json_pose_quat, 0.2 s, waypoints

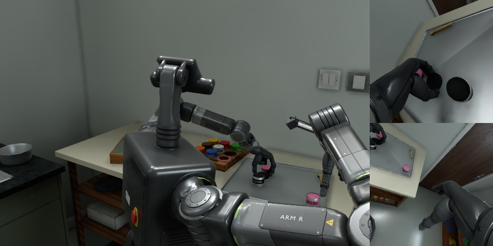R 416 -187 231, 0 0 -100, 94 34 0, 96, tips 15 -12 123, 21 106 124, 4 106 125, -13 107 122, -28 104 102. L 541 311 18, 0 0 -100, -100 8 0, 47, tips 15 -16 124, 24 -78 125, 7 -78 125, -10 -40 64, -21 -40 58. Base. Camera -221 -781 646, 34 89 -29, 93 -36 -1
{"right": {"position": [0.416, -0.187, 0.231], "rotation": [0.000, 0.573, 0.819, 0.001], "gripper": 0.096, "thumb": [0.015, -0.012, 0.123], "index": [0.021, 0.106, 0.124], "middle": [0.004, 0.106, 0.125], "ring": [-0.013, 0.107, 0.122], "little": [-0.028, 0.104, 0.102]}, "left": {"position": [0.541, 0.311, 0.018], "rotation": [0.000, -0.677, 0.736, 0.000], "gripper": 0.047, "thumb": [0.015, -0.016, 0.124], "index": [0.024, -0.078, 0.125], "middle": [0.007, -0.078, 0.125], "ring": [-0.010, -0.040, 0.064], "little": [-0.021, -0.040, 0.058]}, "base": [0.000, 0.000, 0.000]}

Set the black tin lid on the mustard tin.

{"left": {"position": [0.541, 0.311, 0.017], "rotation": [-0.001, -0.677, 0.736, 0.001], "gripper": 0.032, "thumb": [0.015, -0.026, 0.123], "index": [0.023, -0.071, 0.124], "middle": [0.007, -0.072, 0.124], "ring": [-0.010, -0.040, 0.060], "little": [-0.021, -0.041, 0.056]}}
